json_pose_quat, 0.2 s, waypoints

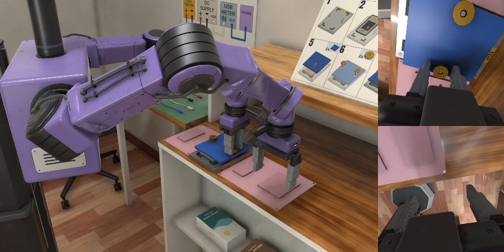R 548 -214 115, 0 0 -100, 42 -91 0, 94. L 540 40 51, 0 0 -100, 84 53 0, 40. Base. Camera 154 -894 654, 22 86 -46, 97 -26 -2
{"right": {"position": [0.548, -0.214, 0.115], "rotation": [0.002, -0.977, -0.215, 0.000], "gripper": 0.094}, "left": {"position": [0.540, 0.040, 0.051], "rotation": [0.001, -0.482, -0.876, -0.001], "gripper": 0.040}, "base": [0.000, 0.000, 0.000]}

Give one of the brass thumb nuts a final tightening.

{"left": {"position": [0.540, 0.040, 0.058], "rotation": [0.001, -0.384, -0.923, -0.001]}}
